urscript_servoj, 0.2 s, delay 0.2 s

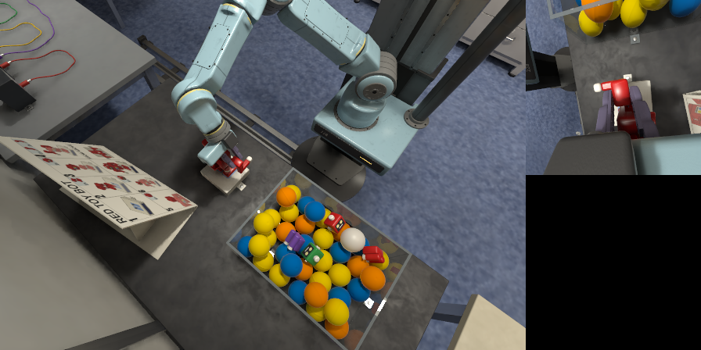R joints 63 53 63 92 -41 83 -117, 536 -153 150, -8 51 -86, 100 6 -5, 21. Torso joints 459. Base. Camera 747 112 763, -32 -26 -91, -64 77 1
servoj([1.1032, 0.9252, 1.1030, 1.6021, -0.7121, 1.4404, -2.0479])
rq_move(180)
set_torso([0.459])
set_base([0.000, 0.000, 0.0000])

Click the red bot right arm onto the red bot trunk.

servoj([1.1067, 0.9137, 1.1078, 1.5802, -0.7051, 1.4565, -2.0503])
rq_move(255)
set_base([0.000, 0.000, -0.0003])
